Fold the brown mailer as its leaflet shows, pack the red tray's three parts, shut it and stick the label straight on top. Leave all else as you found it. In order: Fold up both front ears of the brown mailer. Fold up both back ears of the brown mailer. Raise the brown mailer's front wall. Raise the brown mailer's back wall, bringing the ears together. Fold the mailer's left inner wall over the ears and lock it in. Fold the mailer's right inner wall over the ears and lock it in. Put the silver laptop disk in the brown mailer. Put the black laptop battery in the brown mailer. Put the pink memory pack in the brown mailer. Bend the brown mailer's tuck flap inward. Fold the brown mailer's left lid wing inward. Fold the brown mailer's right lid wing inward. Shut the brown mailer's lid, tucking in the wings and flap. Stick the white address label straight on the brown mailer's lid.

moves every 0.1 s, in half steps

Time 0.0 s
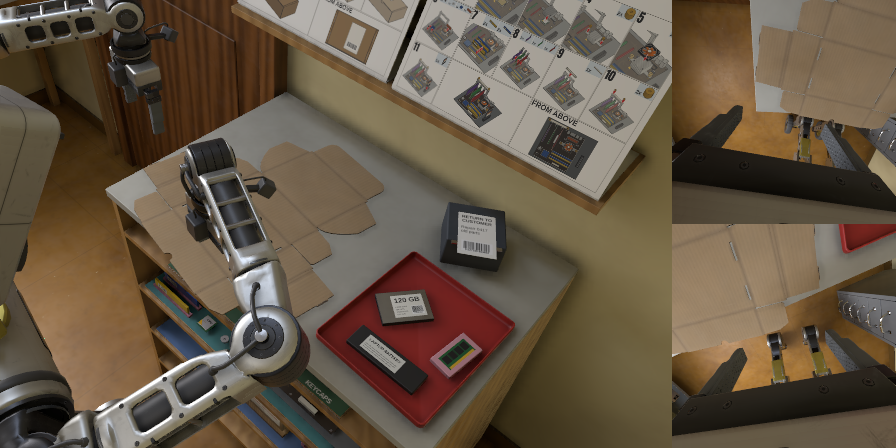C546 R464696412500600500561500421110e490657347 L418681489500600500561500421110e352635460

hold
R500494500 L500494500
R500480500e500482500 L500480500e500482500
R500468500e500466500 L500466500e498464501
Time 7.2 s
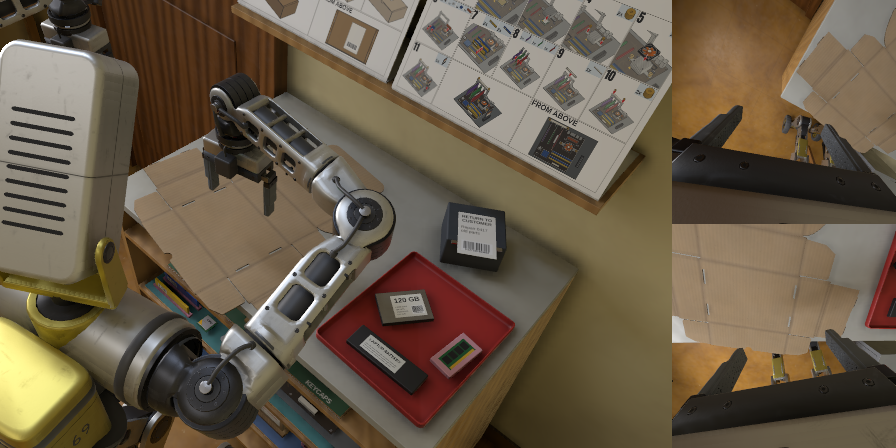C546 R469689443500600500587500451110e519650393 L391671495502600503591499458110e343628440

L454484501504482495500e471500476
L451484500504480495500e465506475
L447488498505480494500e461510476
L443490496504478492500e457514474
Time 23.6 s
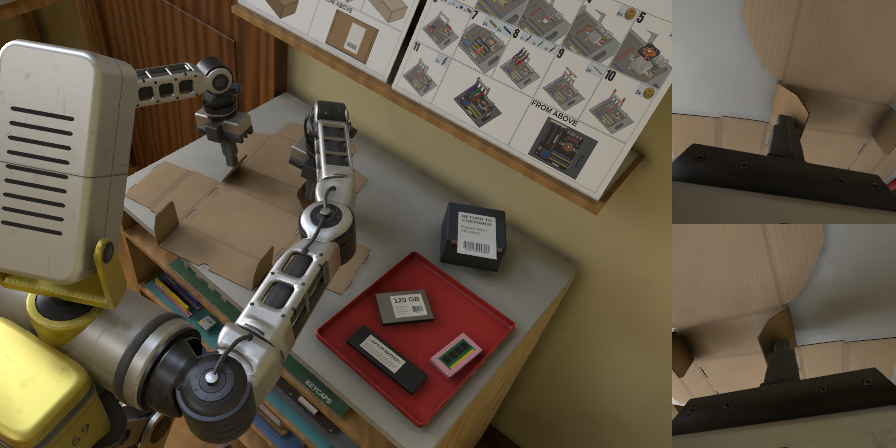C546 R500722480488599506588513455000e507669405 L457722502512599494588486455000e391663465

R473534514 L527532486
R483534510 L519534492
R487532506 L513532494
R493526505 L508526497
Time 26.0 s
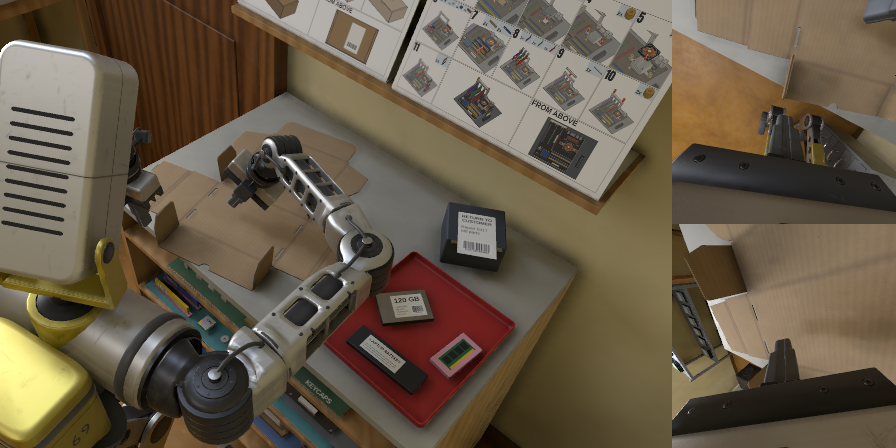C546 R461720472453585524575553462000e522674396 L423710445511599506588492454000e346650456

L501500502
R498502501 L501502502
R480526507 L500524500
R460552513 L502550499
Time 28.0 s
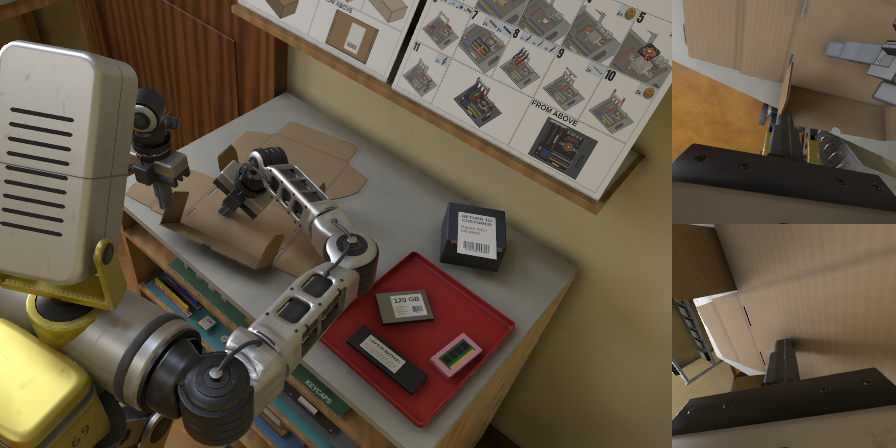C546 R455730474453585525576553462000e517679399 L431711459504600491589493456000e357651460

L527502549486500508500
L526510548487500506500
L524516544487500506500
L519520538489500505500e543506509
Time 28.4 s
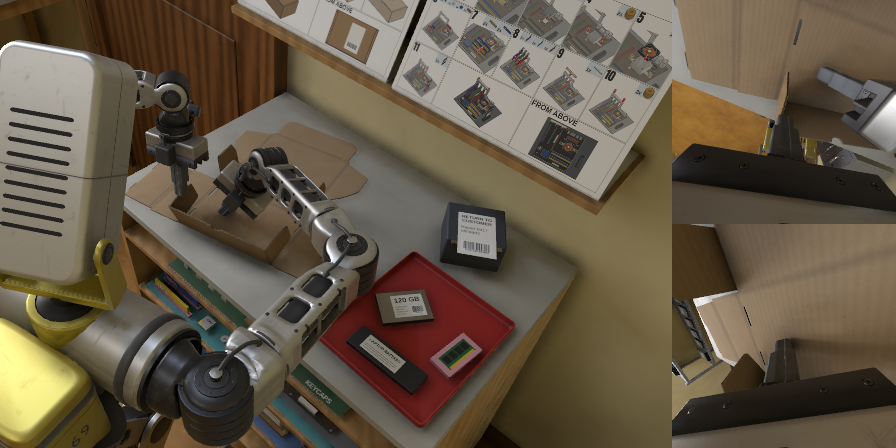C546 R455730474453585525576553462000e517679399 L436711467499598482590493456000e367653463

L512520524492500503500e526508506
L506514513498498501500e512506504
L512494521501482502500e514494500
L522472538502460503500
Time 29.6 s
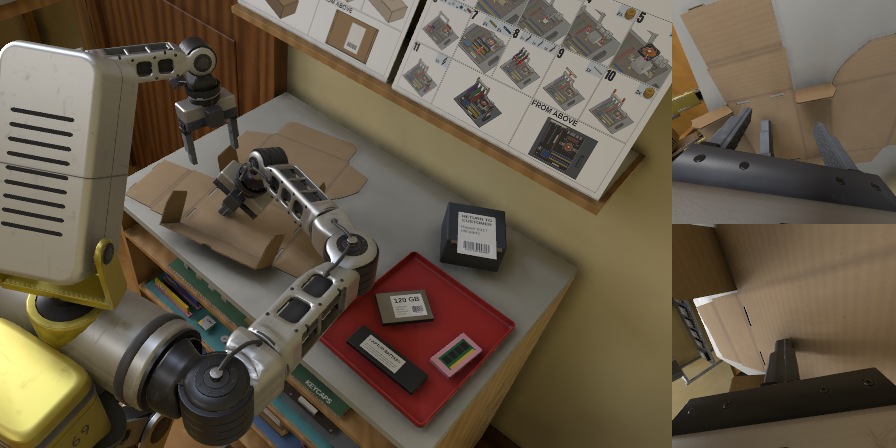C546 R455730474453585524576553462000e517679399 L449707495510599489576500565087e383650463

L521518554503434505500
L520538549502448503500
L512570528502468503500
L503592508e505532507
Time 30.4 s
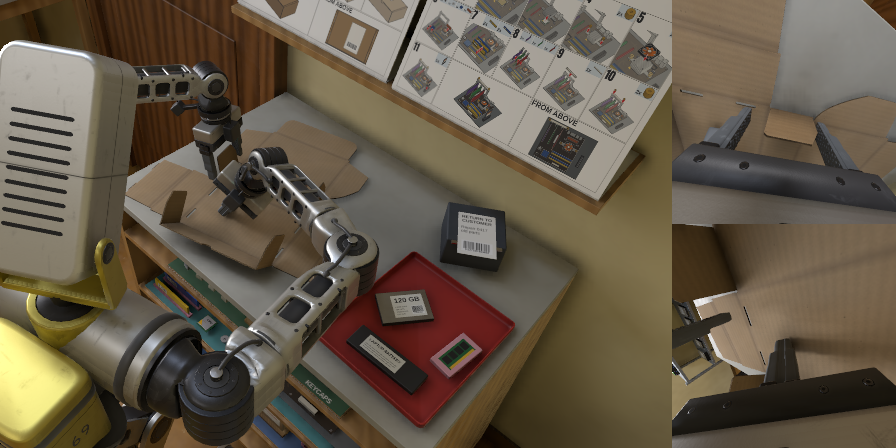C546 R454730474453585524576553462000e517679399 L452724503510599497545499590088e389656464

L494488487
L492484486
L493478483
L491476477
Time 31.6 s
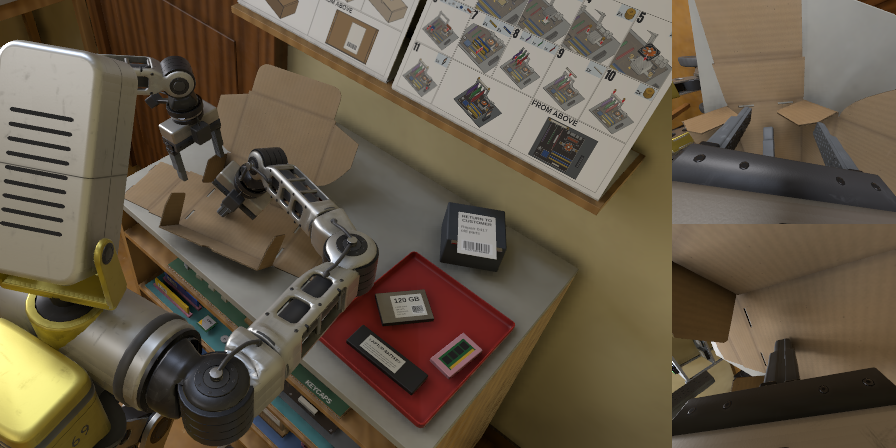C546 R454730474453585524576553462000e517679399 L443712488512599500567492573087e369646461

L473522462503524500500
R501518502 L480524465501510502500
R503506500 L487528478496504505500
R509490499500500500500 L493532490491502509500
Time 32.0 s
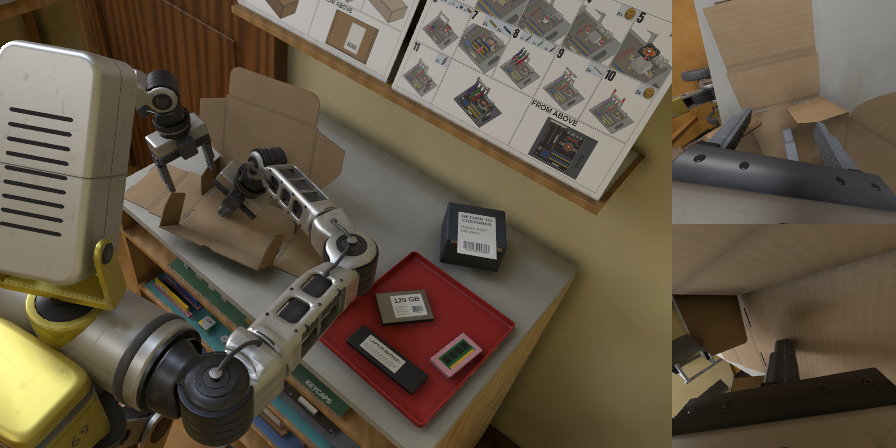C546 R454730474453585524576553462000e517679399 L438714481514599503577487563086e362646460

R536468485 L495530496491500511500
R565446471498504501500
R575442467489526498500
R565448467476554497540
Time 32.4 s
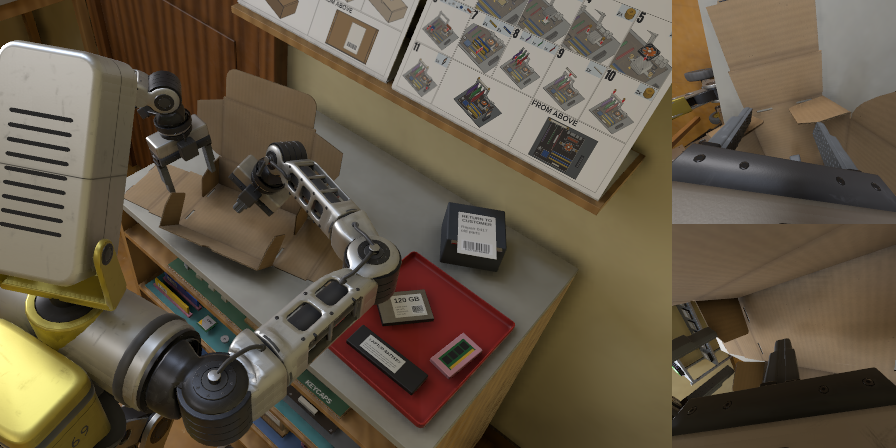C546 R465720468455586525573551455000e526673392 L438714480512599502577489563086e363646461

R555452466468572496540
R549450465466578497540
R544450462465582495528e508428473
R542454458465584495500e499430478
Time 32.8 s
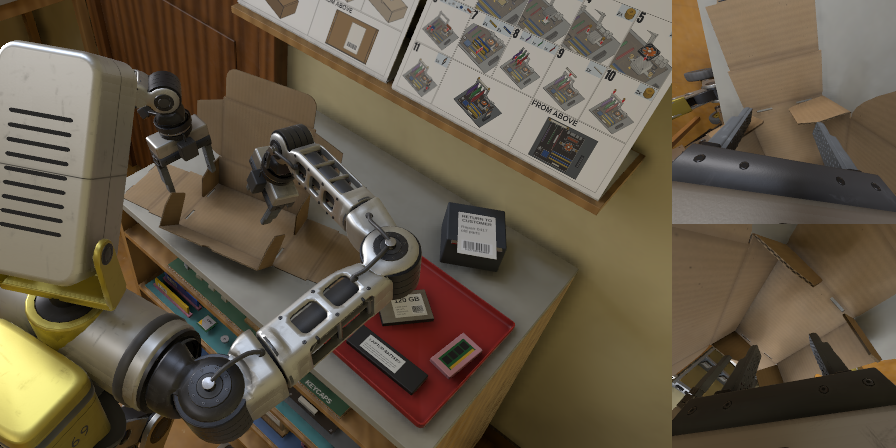C546 R475710461470592525542537417068e530659386 L438714480513599502577489563086e363647460

R539466451465584495500e498442480
R535480441465582495500e501454477
R528496436465580495500e503464476
R521508436468574496500
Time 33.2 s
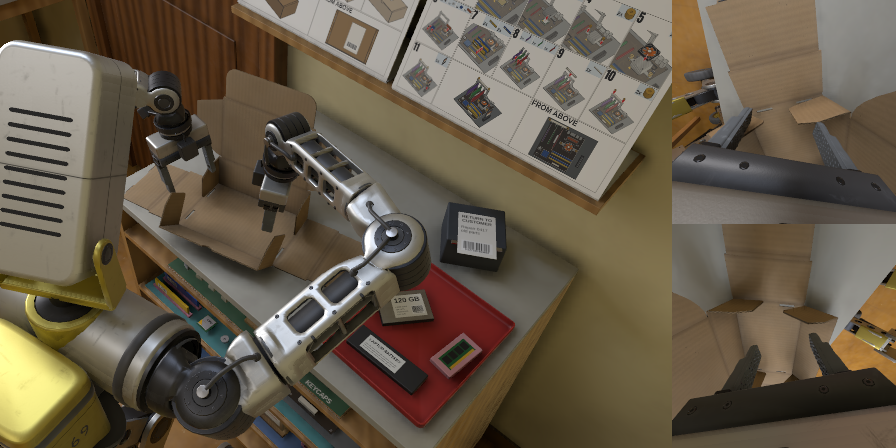C546 R483703448486598514485512402068e530648380 L438714480513599502577489563086e363647461

R514510458478550496500
R507506483489524498500
hold
hold
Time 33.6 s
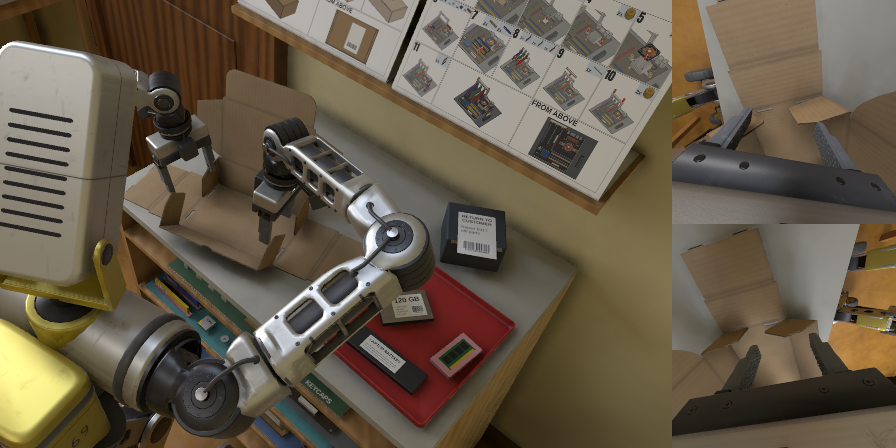C546 R485704440491599505455500411068e531647378 L438714480513599502577489563086e363647461

hold
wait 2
R500504507
R501506509
hold
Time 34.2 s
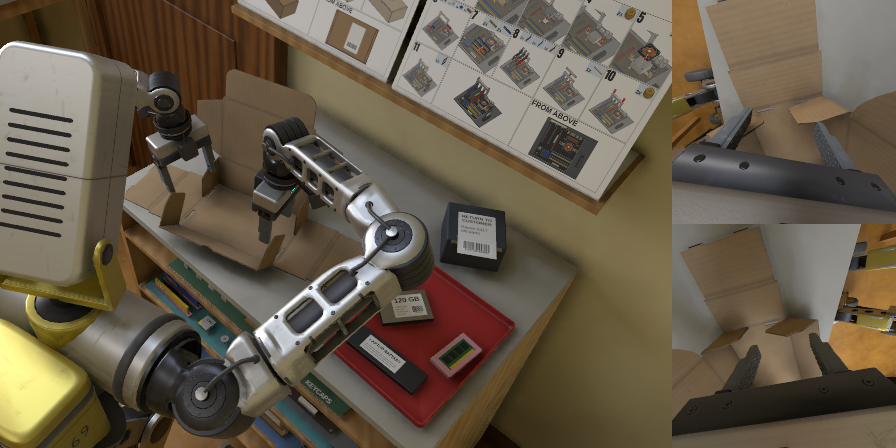C546 R485704440491599505455500411068e530647379 L438714480513599502577489563086e363647460

hold
R501506502
R498532497500498500500 L492530499
R494554495498496501500 L489530495
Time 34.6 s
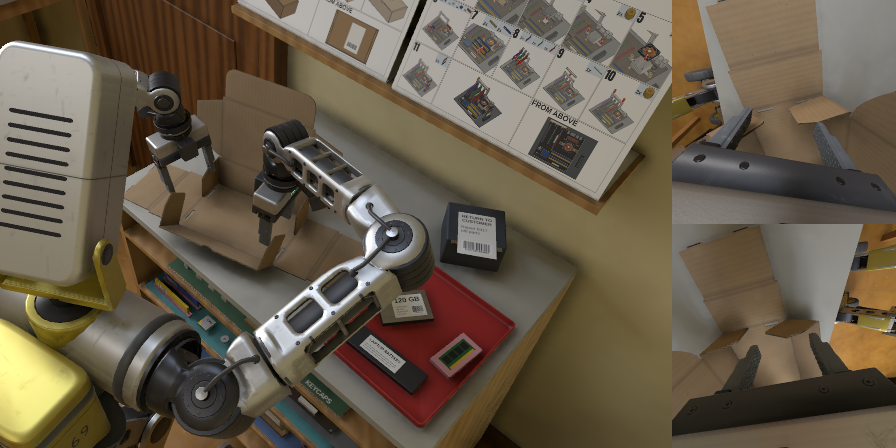C546 R485707440491599505456501410068e531648379 L438714480513599502577489563086e363647460

R498544504 L489528495
R507518520 L489526495
R513502532
R516498540 L496520501
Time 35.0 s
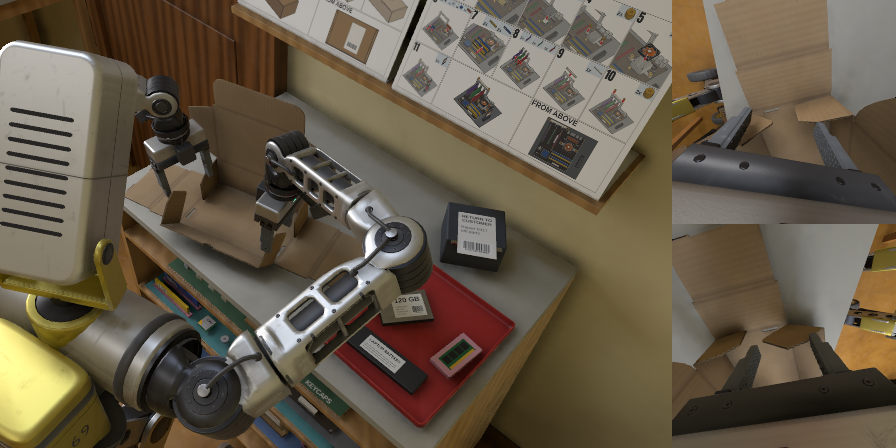C546 R485712442490599504457499410069e531651381 L437716478512599501577490563086e362647460

R518502546
R520510552 L496518501
R521522554502500499500
R519530548
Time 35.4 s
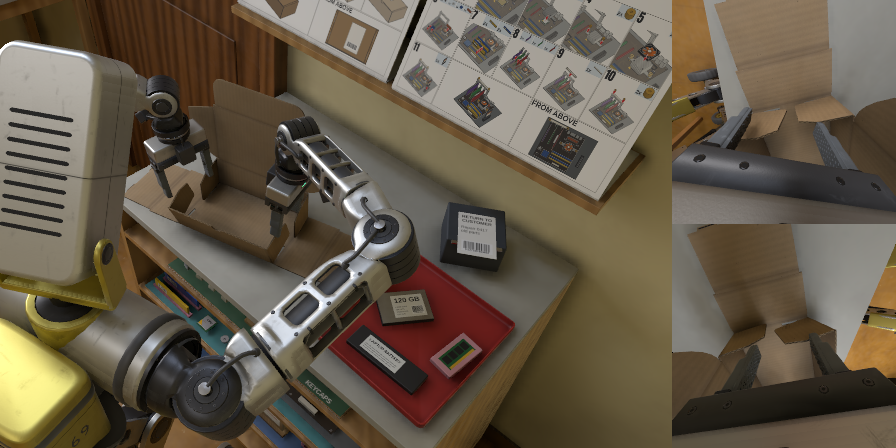C546 R489712453490599504457499410068e527653387 L437716478512599501577490563087e362647460

R512536531
R505536511
R500532500
hold
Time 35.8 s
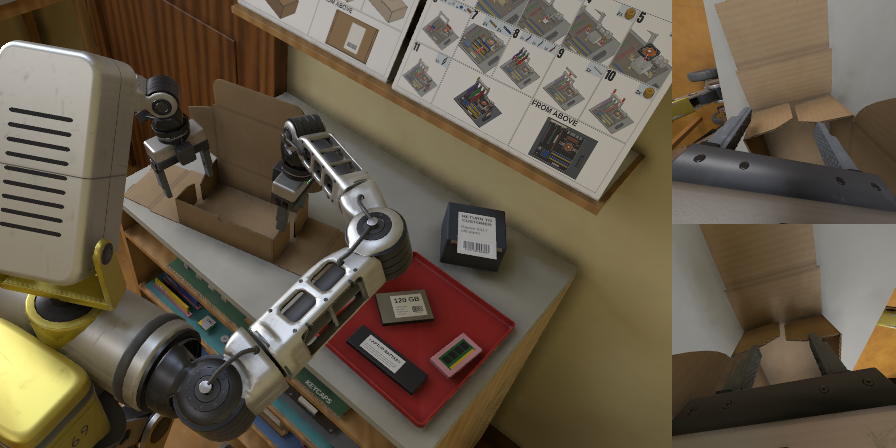C546 R491714457490599505457500410067e525655389 L437716478512599501577490563087e362647461

hold
R500530500
R502530503 L497516500
R503530505 L500506500497500502500
L498492501500500500500e497490495
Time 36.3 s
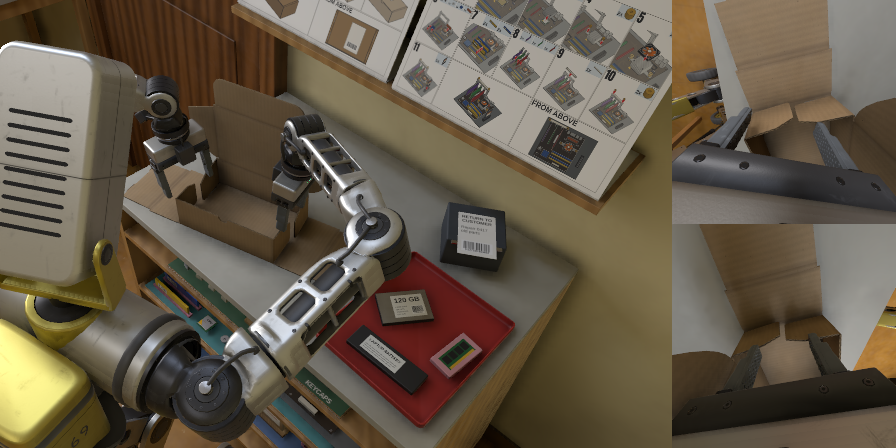C546 R491714457490599504457500410067e525655389 L437716478512599502577490563087e362647460

L479472508500504500500e478486489
L455460520498510501460
L441474527500530503460
L439494531502552506460
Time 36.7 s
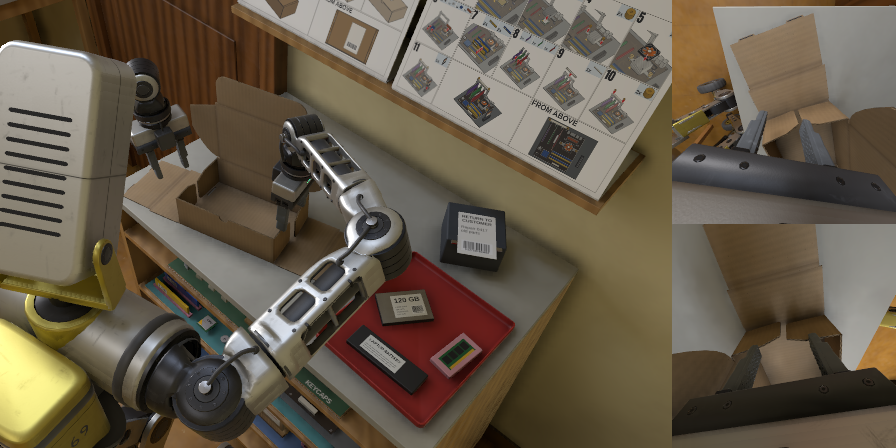C546 R491714458491599506457501410067e525655389 L427709482512599501586489550036e355646458

L440508533503562508460
L441516534503564508465
L445526536503566508500e480516497
Re498506504 L452534539503566508500
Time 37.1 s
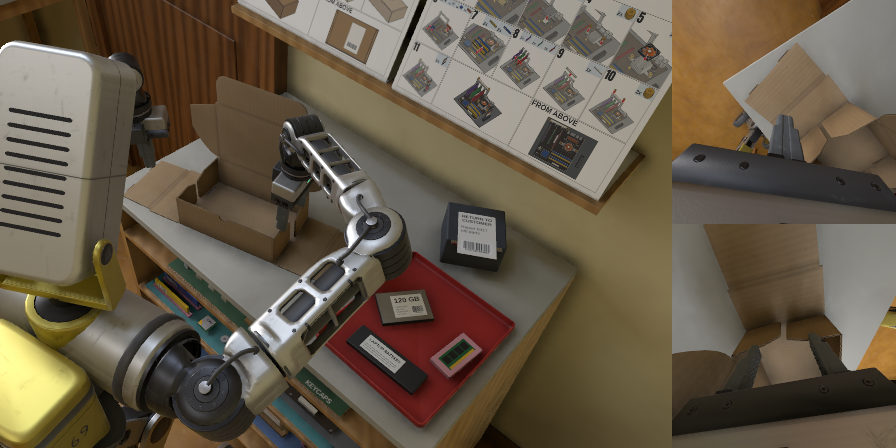C546 R491714458491599506457502410067e525655389 L414713489506600499600494504000e348651457

L454538540503564508500
L453542541503562508500
L452544543503552508500
L454542542502538506500
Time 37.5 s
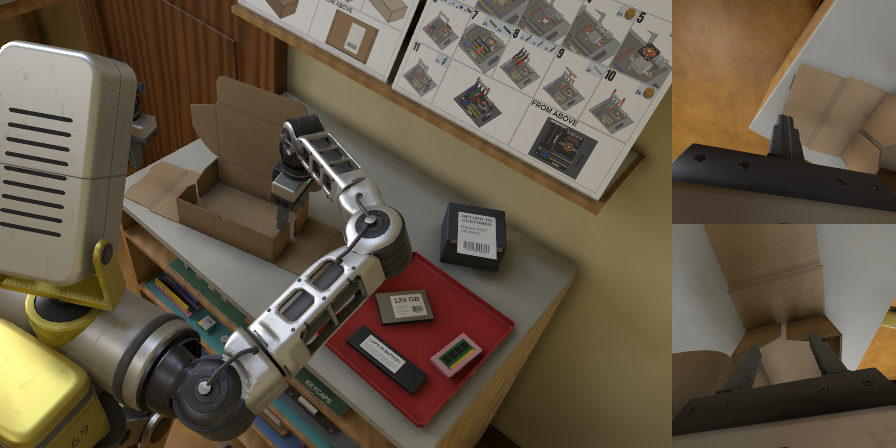C546 R491714458491599506457502410067e525654389 L404721498501600499593499464000e345656457

L471528528502520503500
L488514514501508502500
hold
hold
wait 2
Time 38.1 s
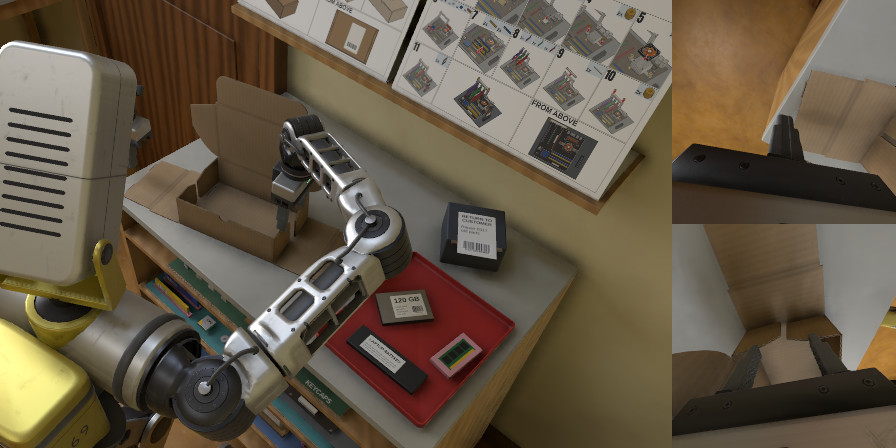C546 R491714458491599506457502410067e525654389 L401724500500600500591500458000e344658457

hold
L503504505
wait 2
L502504503
hold
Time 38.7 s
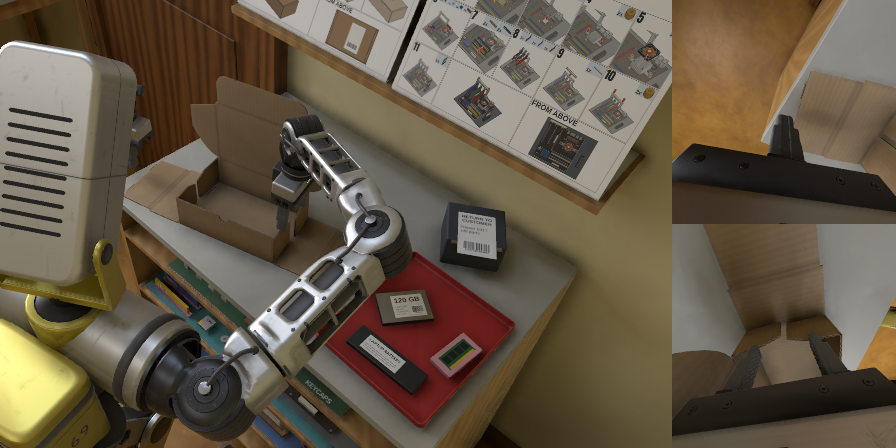C546 R491714458491599506457502410067e525654389 L401724500500600500591500458000e345658458

R500530500496500501517 L502506503
L506528501
R500538497494498502500 L509548499500502500500
L510542498499510498500
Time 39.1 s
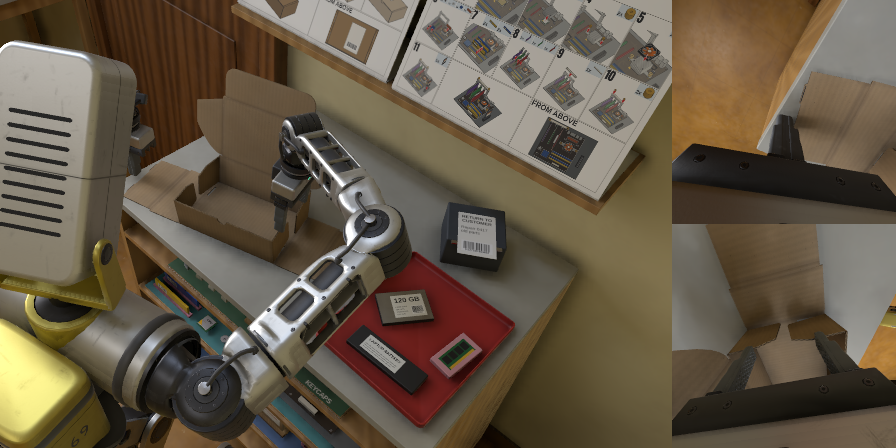C546 R491713458491599507457502410083e525654389 L402730500500600500590500456000e345660458

L512524499499514498500
L513512498500510500500e511496505
L513504498503504500500
L512504499513502494500
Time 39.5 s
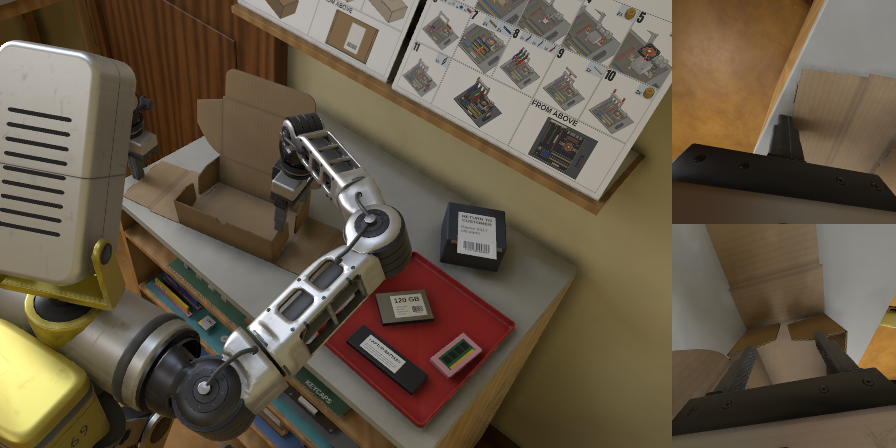C546 R491713458491599507457502410083e525654389 L404732499500600502587501451000e346660459

L508502501524500485500
L510500500529500479500e440526471
L510498500527498476500
L512494499511494470500
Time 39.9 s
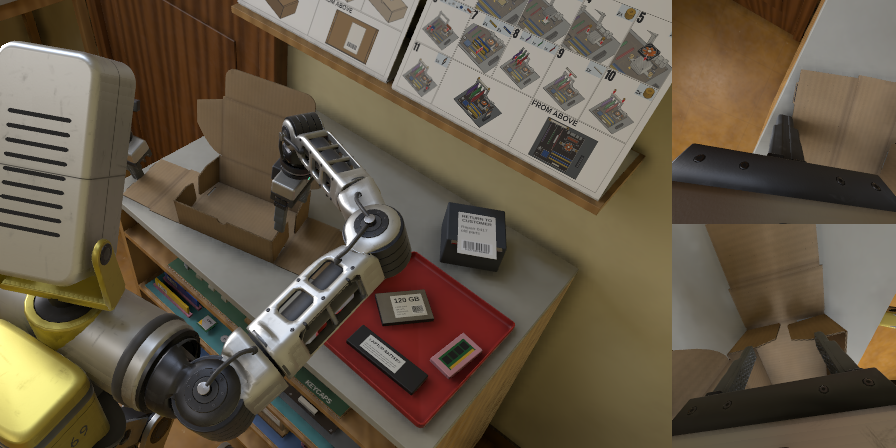C546 R491713458491599506457502410083e525654389 L404731499512597521588499452000e336664454

R502536499 L513490498493492469500
L515486497483494468500
L515484497480496468500
L517484496477500467500
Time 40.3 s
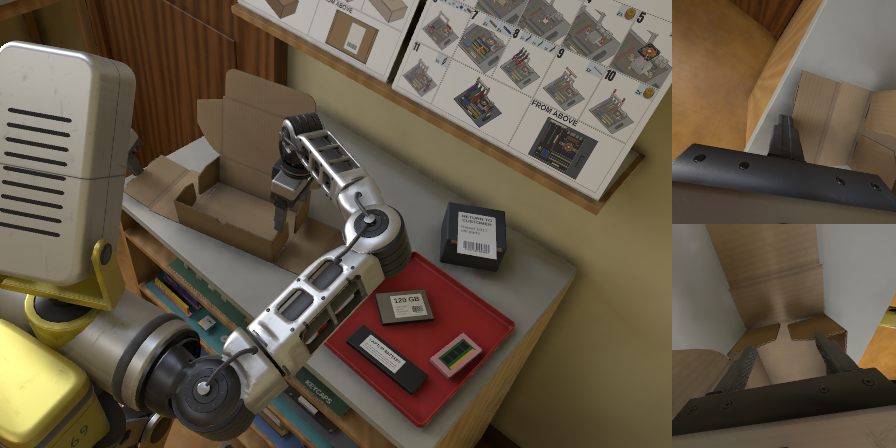C546 R491713458491599506457502410083e525654389 L405728498535593512587473459000e330667449

L517486496475504468500
L517486496471506469500
L518486495469508473500
L520488493469512480500
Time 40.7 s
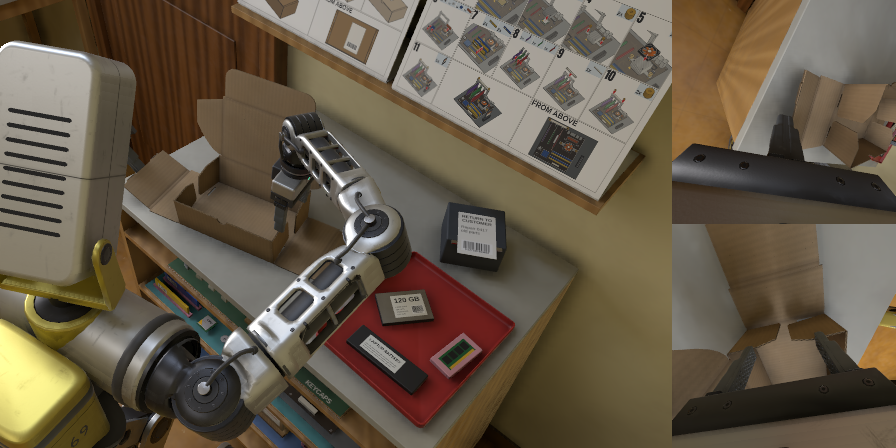C546 R491713458491599506457502410083e525654389 L407725498551586494578450463000e329669449

L524488493470514489500
L527488490480512502500e540484528
L534482489491508511500
L541466486498504514500
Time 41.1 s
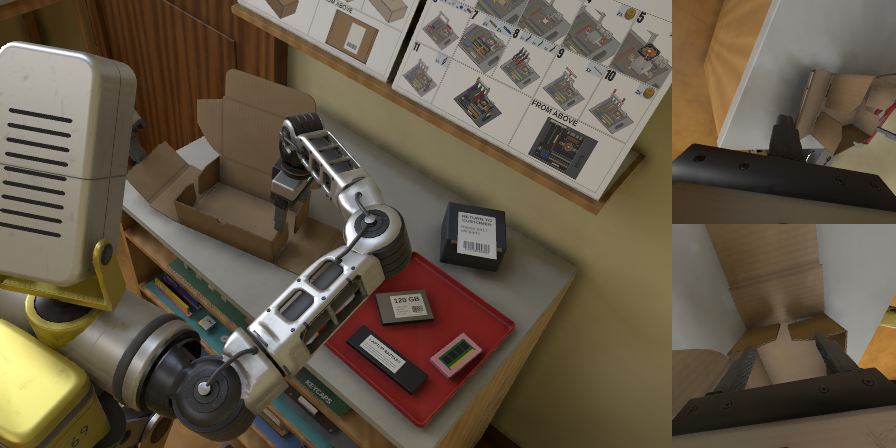C546 R491713458491599506457502410083e525654389 L412720495549584477576446464000e336666454

L546456482502502513500
L553450478507500517500
L559456476509500520520
L562466473509500520500
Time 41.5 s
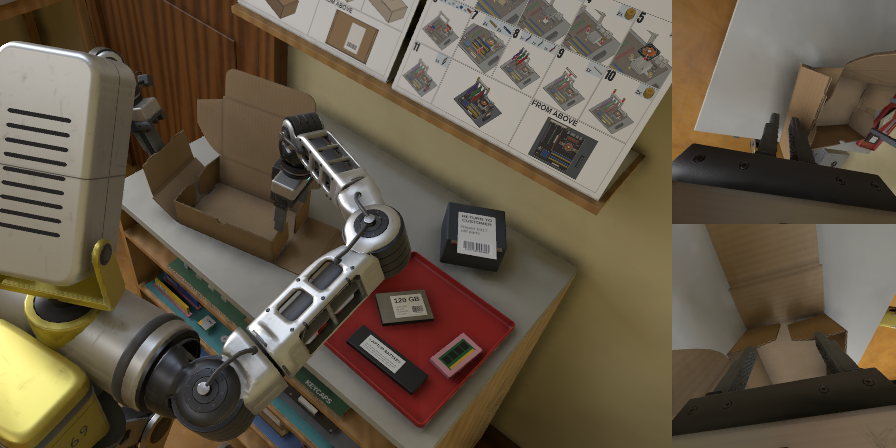C546 R491713458491599506457502410083e525654389 L423710490538591482582458461020e343660457

L560482475508500519535
L549494480506500515500e545468512
R502536499496500501485 L543506484505500511531
L538518485505500511500
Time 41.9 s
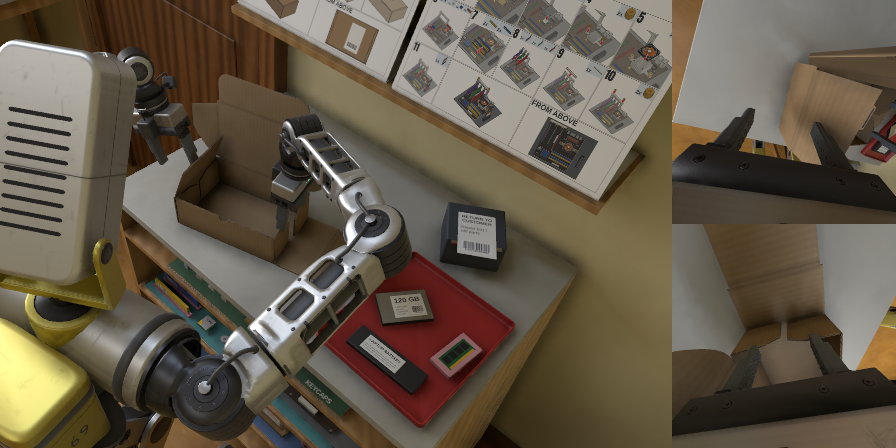C546 R491714458491599506457502410069e525654389 L432708485529595487586468459079e352653460

L537524486505500511500
L543530482
L549536480501502504487
L546538482505502514500
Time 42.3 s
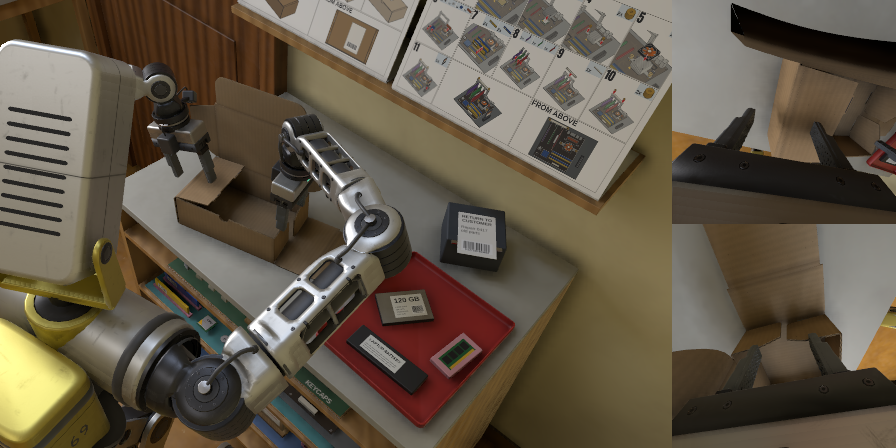C546 R491714458491599506457502410067e525654389 L440713482523597489587474458078e361653462

L537540486511500522482e571482506
L523546491511500526500
L512548496511500526494
L504552502509500520500
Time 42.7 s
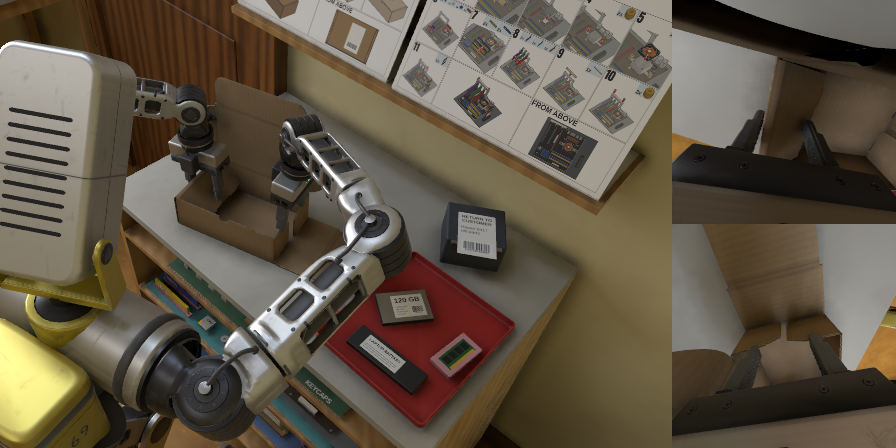C546 R491714458491599506457502410067e525654389 L446723479504600498590496457054e375650463

L501552504506500513486
L495542506
R502530499 L495528503498500501490
L490518507497500500490
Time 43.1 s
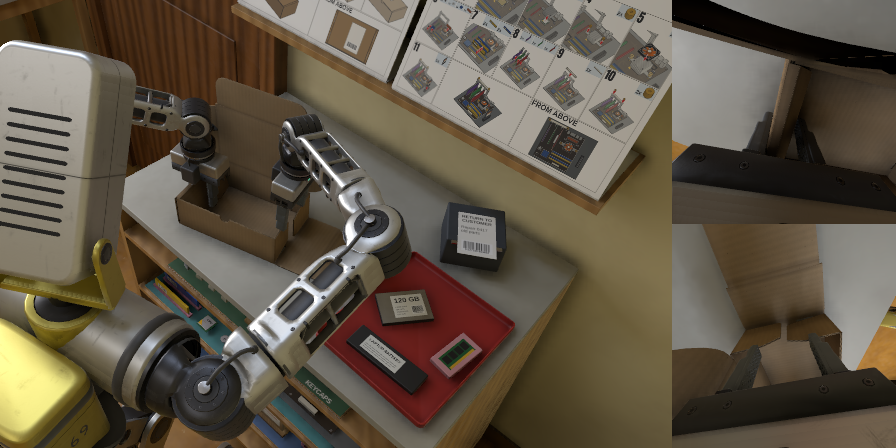C546 R491714458491599506457502410067e525654389 L444729480500600500590500457032e377652464

L492510506499500498490
L487498506500500500490
L486490508500500503490
L490490507500500503490
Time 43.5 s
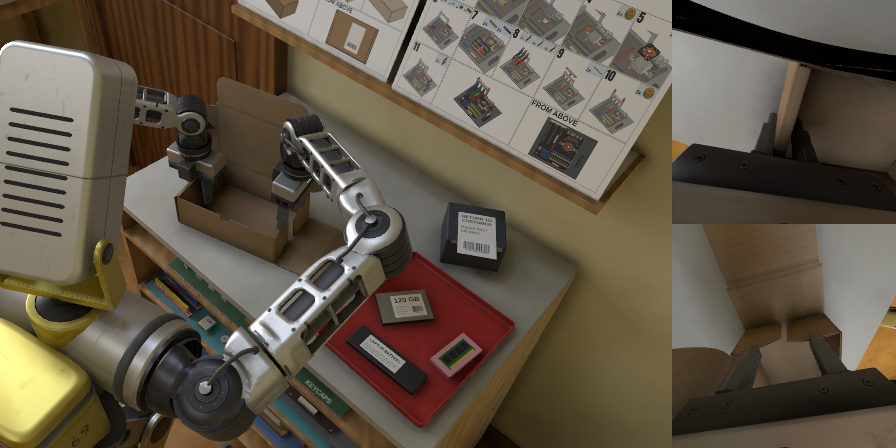C546 R491714458491599506457502410067e525654389 L442728481501600499590499457018e375652464

L493496505501500502490
L496498505501500502491
hold
hold
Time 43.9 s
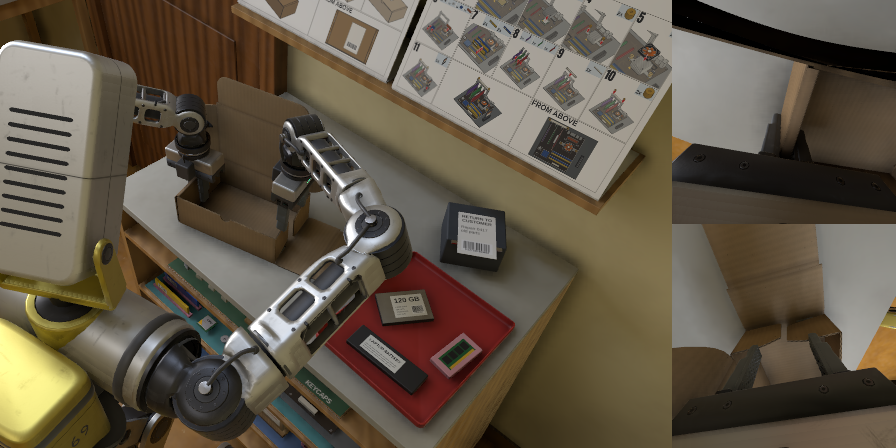C546 R491714458491599506457502410067e525654389 L441727481500600500590500457010e374652464

hold
L501500502499500498497
L501504502
L502520503
L502536503e507508503
L501538502e510510503
